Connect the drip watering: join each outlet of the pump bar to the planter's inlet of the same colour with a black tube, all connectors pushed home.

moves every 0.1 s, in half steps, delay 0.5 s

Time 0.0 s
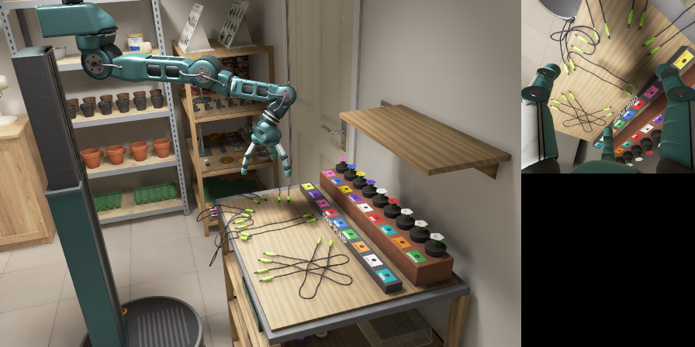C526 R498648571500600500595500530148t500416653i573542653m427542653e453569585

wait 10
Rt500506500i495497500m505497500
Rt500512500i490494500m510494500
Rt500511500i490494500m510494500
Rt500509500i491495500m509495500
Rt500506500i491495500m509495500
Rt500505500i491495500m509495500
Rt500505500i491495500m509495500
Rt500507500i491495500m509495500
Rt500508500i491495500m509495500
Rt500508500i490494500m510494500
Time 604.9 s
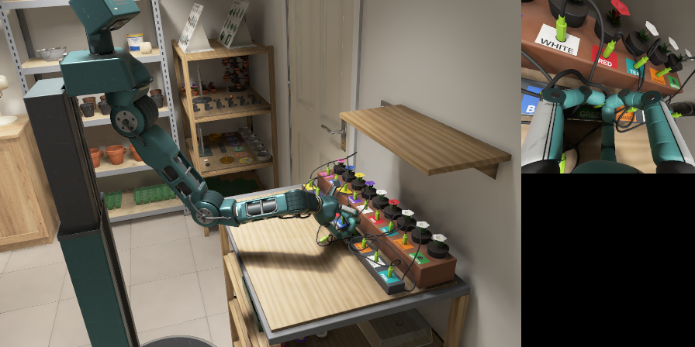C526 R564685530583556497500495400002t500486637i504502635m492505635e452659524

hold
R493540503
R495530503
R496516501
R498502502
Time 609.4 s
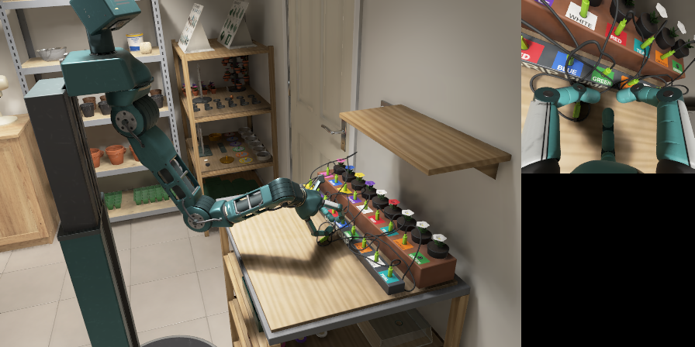C526 R547681529571570502509493401027t500478636i519511636m482511637e446663523

R493508507496494520500
R495508505497496514500
hold
R500502502500498502500
hold
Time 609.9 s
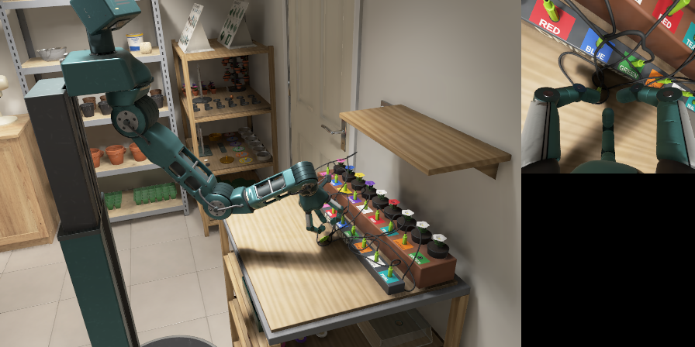C526 R542685534539592502524492403027t500478636i519511636m482511637e461653524

hold
R504506499500500498500
R506516499
R508528500501502496500
R512534500
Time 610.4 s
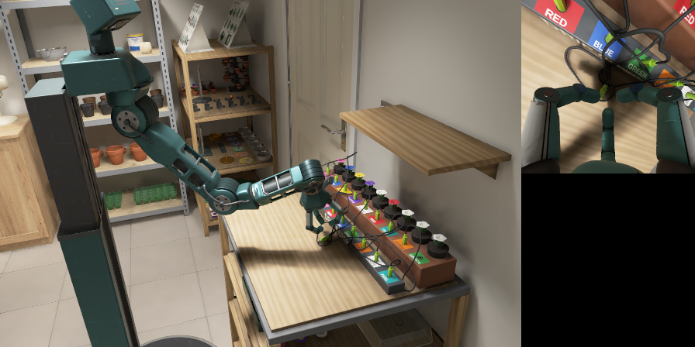C526 R541687535531595501528492404027t500478636i519511636m482511637e465650525

R510532500
R508526500500500498500
R506520501
R504512501
R502504500
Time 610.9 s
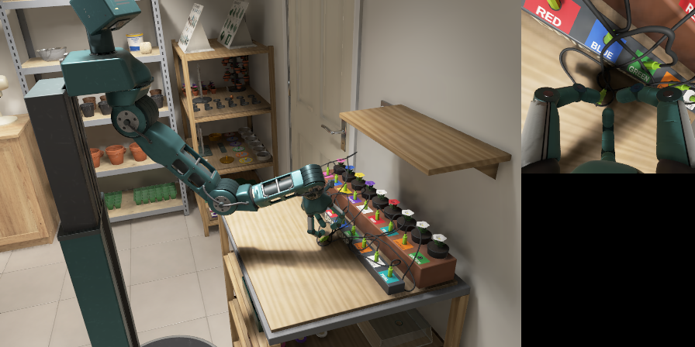C526 R542691535533594502527492404027t500478636i519511636m482511637e465650525

hold
hold
R502502502
R504504503502500500500
R504504503
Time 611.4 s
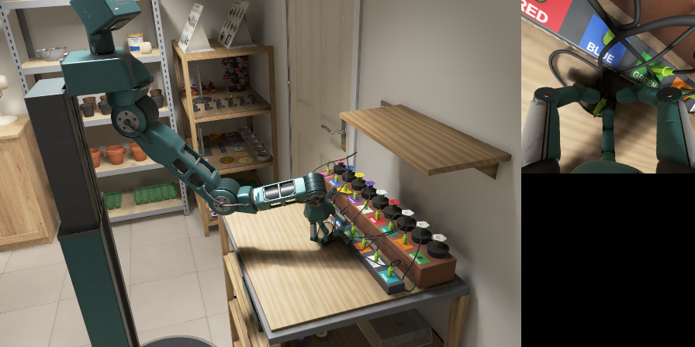C526 R544697535533594502527492404027t500478636i519511636m482511637e465650525

hold
hold
hold
hold
Rt500505500i496498500m504497500
hold
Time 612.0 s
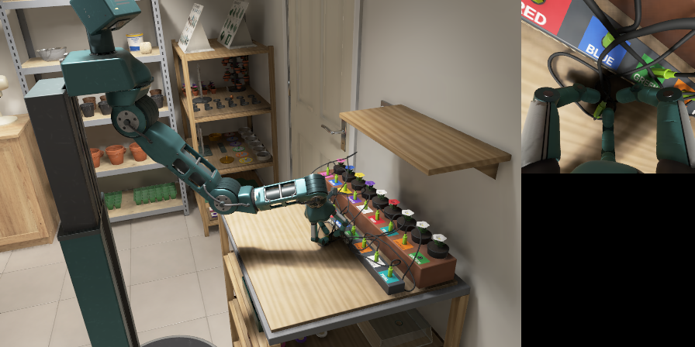C526 R545697535533594503527493404027t500478636i519511636m482511637e465649525

Ri496498500m504497500
Rt500504500i496498500m505497500
Ri496498500
Rt500504500i496498500m505497500
Rt500504500i496498500m505497500
Rt500499500i496498500
Ri496498500m505497499
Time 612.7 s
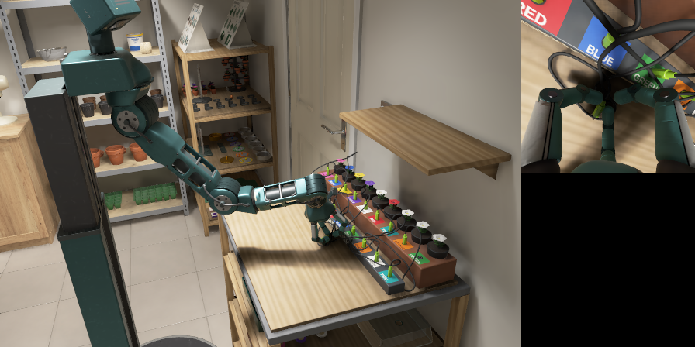C526 R545697535533594503527493404018t500483636i516509636m485508637e465649525

Ri496497500m506497499
Ri496497500
Ri495497500
Rt500503499i497498497m503498497
Rt500505498i495497495m505497495
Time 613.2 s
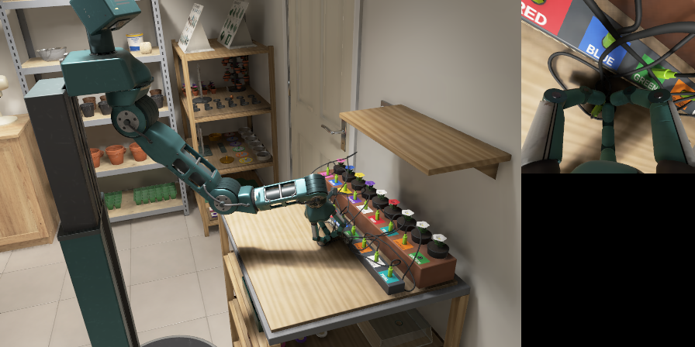C526 R545697535533594503527493404008t500486638i510506636m490506638e465649525

hold
hold
hold
hold
hold
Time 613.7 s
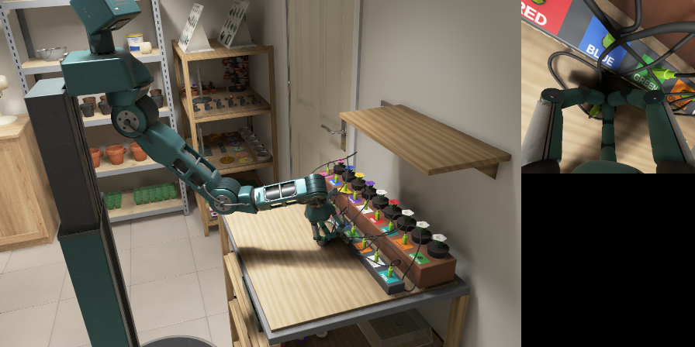C526 R545697535533594503527493404004t500485637i508504638m494504638e465649525

hold
hold
hold
hold
hold
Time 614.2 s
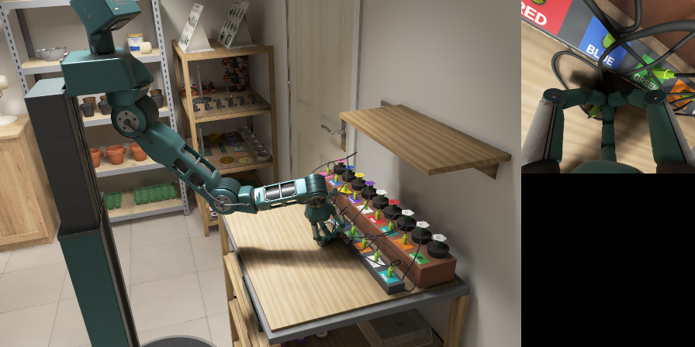C526 R545697535533594503527493404003t500487636i508505637m494504637e465649525

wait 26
R500488498
R499476496
R497468495
R497466495
R497466495
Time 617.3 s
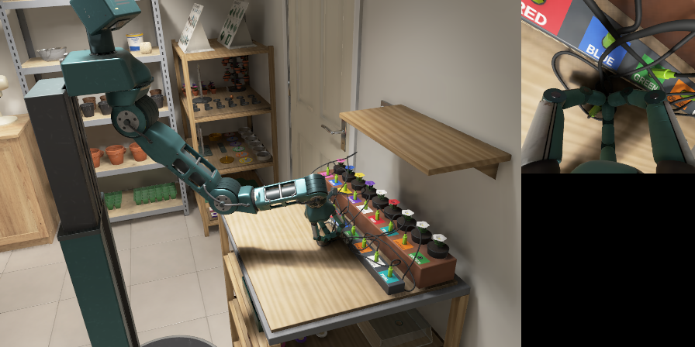C526 R545697535533594503527493404003t500487636i508505637m494504637e465649525

R497472495
R498484498
hold
hold
hold
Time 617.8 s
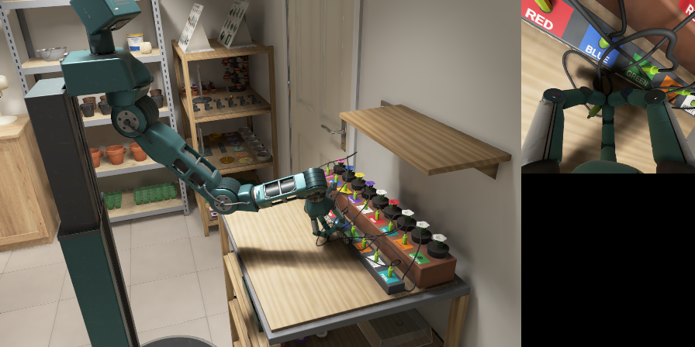C526 R545692534534594503527493404003t500487636i508505637m494504637e466649524

R500498498
R501496496
R499496494
R499494494498500498500
R500492492499502496500
R498492489
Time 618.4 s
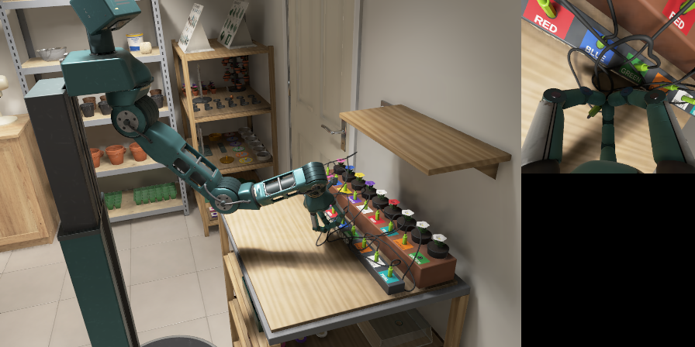C526 R544687534533594503527493404003t500487636i508505637m494504637e466648524

R498490487501502496500
R499488485499502496500
R499488484499504496500
R500486482499504496500
R500484478501504494500
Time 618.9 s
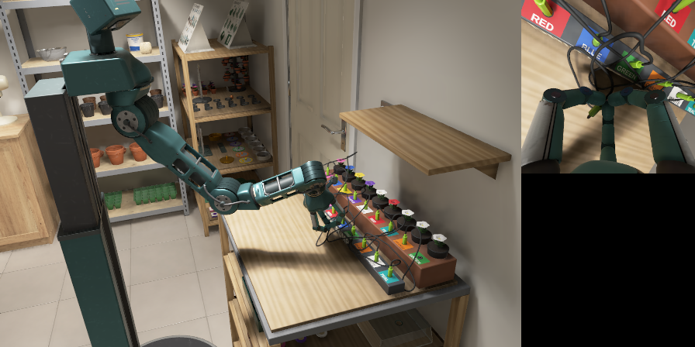C526 R544686532535594502526492404003t500487636i508505637m494504637e466649523

R499484475501504494500
R499484473499504494500
R500482471499504494500
R500482469499506496500
R498482469499506496500
